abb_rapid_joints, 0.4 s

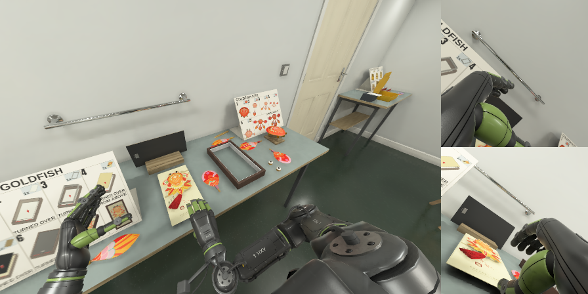R joints 28 36 -91 122 -64 -90 95, 397 -85 74, 81 1 -58, 58 -3 81, 54, tips 15 12 125, 21 81 125, 4 82 125, -13 82 121, -27 85 109. L joints -13 15 -6 133 49 -15 49, 422 107 255, 47 -88 10, -83 -48 -29, 96, tips 15 12 123, 21 -106 124, 4 -106 125, -13 -107 122, -28 -104 102. Torso joints 380. Base. Camera 97 -41 603, 70 -37 -60, -47 -88 0
T_ROB_R: MoveAbsJ [27.9,35.9,-91.4,122.3,-64.1,-90.1,95.3], vmax, fine, tool0;
T_ROB_R: g_MoveTo 54.4;
T_ROB_R: Set_thumb [14.8,12.2,124.6];
T_ROB_R: Set_index [20.8,81.4,125.3];
T_ROB_R: Set_middle [4.2,81.9,125.3];
T_ROB_R: Set_ring [-12.6,82.3,121.5];
T_ROB_R: Set_little [-27.5,84.5,109.3];
T_ROB_L: MoveAbsJ [-13.2,15.5,-6.1,133.2,49.2,-14.7,48.8], vmax, fine, tool0;
T_ROB_L: g_MoveTo 96.0;
T_ROB_L: Set_thumb [15.0,12.0,123.1];
T_ROB_L: Set_index [21.1,-105.6,124.2];
T_ROB_L: Set_middle [4.0,-106.2,125.3];
T_ROB_L: Set_ring [-12.6,-106.9,121.5];
T_ROB_L: Set_little [-28.1,-104.4,102.2];
Set_torso [379.9];
Set_base [0.0,0.0,0.0];

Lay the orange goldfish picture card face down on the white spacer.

T_ROB_R: MoveAbsJ [28.2,36.0,-92.6,121.3,-64.3,-89.0,95.4], vmax, fine, tool0;
T_ROB_R: g_MoveTo 53.6;
T_ROB_R: Set_thumb [15.3,15.6,124.6];
T_ROB_R: Set_index [20.7,81.6,125.3];
T_ROB_R: Set_middle [4.2,80.9,125.3];
T_ROB_R: Set_ring [-12.6,81.8,121.4];
T_ROB_R: Set_little [-27.6,84.2,108.7];
T_ROB_L: MoveAbsJ [-13.2,15.4,-6.0,133.3,49.2,-14.8,48.8], vmax, fine, tool0;
Set_base [0.1,-0.1,0.0];
